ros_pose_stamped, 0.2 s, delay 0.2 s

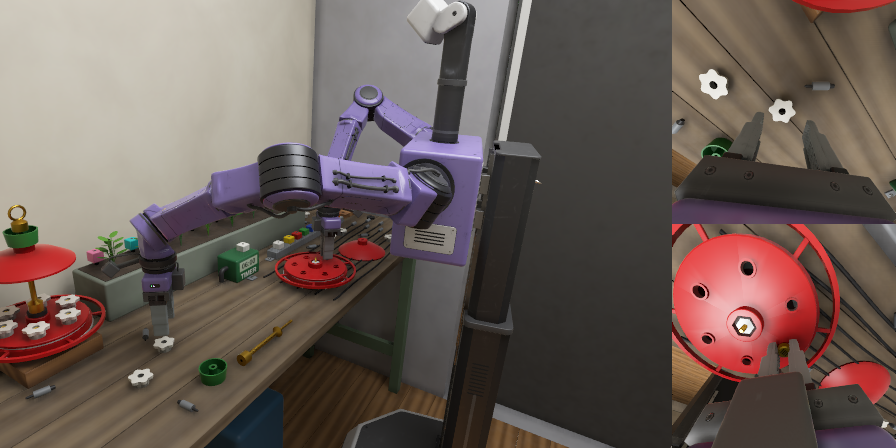R 349 -69 863, 0 0 -100, 57 -82 0, 16. L 547 415 867, 0 0 -100, 46 -89 0, 54. Base. Camera -5 1071 1381, 26 -91 -33, -95 -30 5
right_pose: {position: {x: 0.3494, y: -0.0690, z: 0.8631}, orientation: {x: -0.954, y: -0.301, z: -0.001, w: 0.001}}
right_gripper: {position: 0.0162}
left_pose: {position: {x: 0.5468, y: 0.4151, z: 0.8670}, orientation: {x: 0.971, y: 0.238, z: -0.001, w: 0.001}}
left_gripper: {position: 0.0541}
base: {forward: 0.0000, left: 0.0000, turn_left: 0.000}

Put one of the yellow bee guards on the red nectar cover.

right_pose: {position: {x: 0.3497, y: -0.0692, z: 0.8614}, orientation: {x: -0.954, y: -0.300, z: 0.000, w: 0.001}}
right_gripper: {position: 0.0001}
left_pose: {position: {x: 0.5487, y: 0.4191, z: 0.8422}, orientation: {x: 0.971, y: 0.238, z: -0.002, w: 0.001}}
